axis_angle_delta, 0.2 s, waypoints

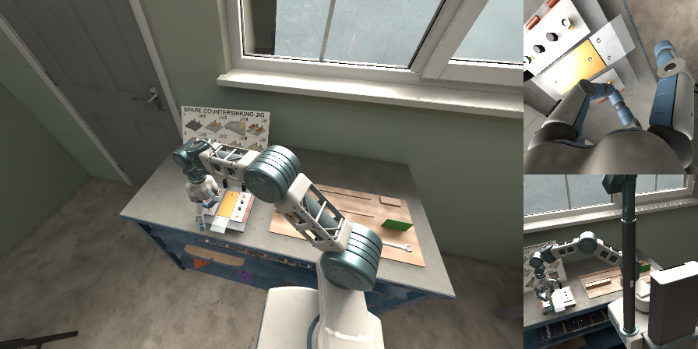R 380 489 79, 0 0 -100, -22 98 0, 0, tips 0 -6 156, 97 0 155, 0 7 156, -97 0 156. Base. Camera 17 182 728, 65 16 -74, 24 -97 0

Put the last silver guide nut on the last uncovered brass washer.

position: 0.0 0.0 -0.6; rotation: 0.28 -0.12 -0.95 0.9; thumb: 0.0 2.0 -1.4; index: 0.0 0.0 0.0; middle: 0.0 -3.0 -2.3; ring: 0.0 0.0 -0.1
base: 0.0 0.0 0.0
